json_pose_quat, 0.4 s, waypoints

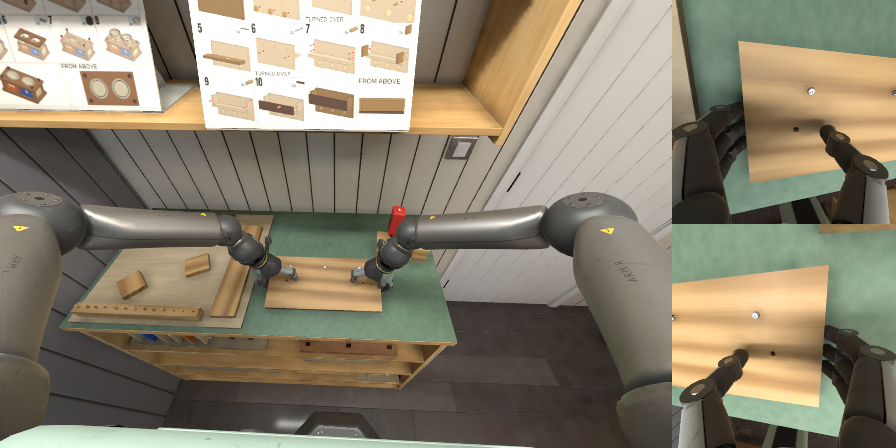R 558 -88 911, 18 20 -96, 4 -98 -20, 84, tips 0 -52 145, 23 50 147, 0 50 147, -23 50 146. L 557 209 910, 18 -22 -96, -4 -98 22, 84, tips 0 52 145, 23 -50 147, 0 -50 147, -23 -50 147. Base. Head 2 47. Camera 138 4 1642, 68 3 -73, 4 -100 0
{"right": {"position": [0.558, -0.088, 0.911], "rotation": [0.103, -0.990, -0.009, -0.094], "gripper": 0.084, "thumb": [0.000, -0.052, 0.145], "index": [0.023, 0.050, 0.147], "middle": [0.000, 0.050, 0.147], "ring": [-0.023, 0.050, 0.146]}, "left": {"position": [0.557, 0.209, 0.910], "rotation": [0.110, 0.990, -0.010, 0.091], "gripper": 0.084, "thumb": [0.000, 0.052, 0.145], "index": [0.023, -0.050, 0.147], "middle": [0.000, -0.050, 0.147], "ring": [-0.023, -0.050, 0.147]}, "base": [0.000, 0.000, 0.000], "head": [0.040, 0.820]}

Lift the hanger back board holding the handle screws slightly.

{"right": {"position": [0.554, -0.073, 0.916], "rotation": [0.119, -0.988, -0.014, -0.095], "gripper": 0.069, "thumb": [0.000, -0.051, 0.145], "index": [0.023, 0.032, 0.146], "middle": [0.000, 0.031, 0.146], "ring": [-0.023, 0.031, 0.146]}, "left": {"position": [0.554, 0.191, 0.915], "rotation": [0.125, 0.988, -0.017, 0.093], "gripper": 0.069, "index": [0.023, -0.030, 0.146], "middle": [0.000, -0.031, 0.146], "ring": [-0.023, -0.033, 0.146]}, "head": [0.038, 0.820]}
